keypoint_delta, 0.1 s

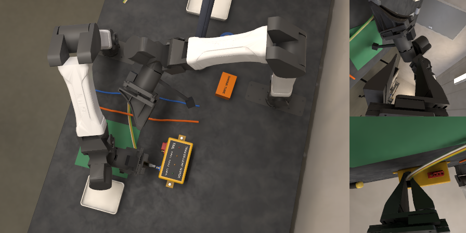R -101 942 21, 78 60 -19, 24 -2 97, 9. L -99 782 125, -49 33 -81, -4 -93 -36, 44. Camera 968, -1 98 18, 100 1 0

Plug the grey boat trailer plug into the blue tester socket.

R500500499502500508498500491 L500500500500504501500496498
